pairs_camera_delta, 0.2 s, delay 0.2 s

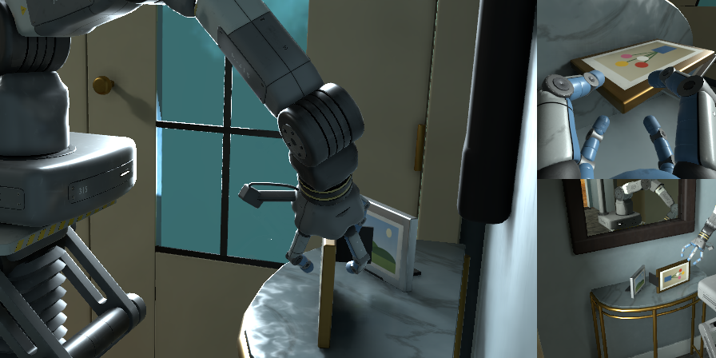R 78 83 902, 11 60 79, 76 -56 32, 62, tips 0 -38 123, 37 0 123, 0 37 123, -37 0 123. Camera 1154, 4 -97 -23

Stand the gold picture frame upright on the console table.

position x=+1 y=+26 z=+32 rotation rx=-0.1 ry=+0.0 rz=+0.0 grip=-13 thumb thumb_x=+0 thumb_y=+7 thumb_z=+0 index index_x=-5 index_y=+0 index_z=+0 middle middle_x=+0 middle_y=-6 middle_z=+0 ring ring_x=+6 ring_y=+0 ring_z=+0
